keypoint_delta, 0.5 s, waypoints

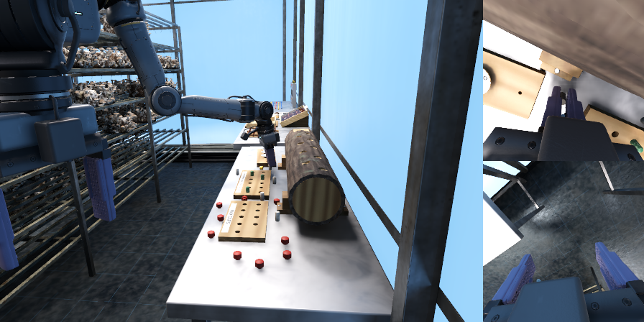R -193 149 292, 0 100 0, -50 0 -87, 94. L 107 350 1185, 17 98 3, 15 0 -99, 11. Base. Camera 381, -1 28 96, 100 4 0

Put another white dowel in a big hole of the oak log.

R500500500 L524390467509498512509499490
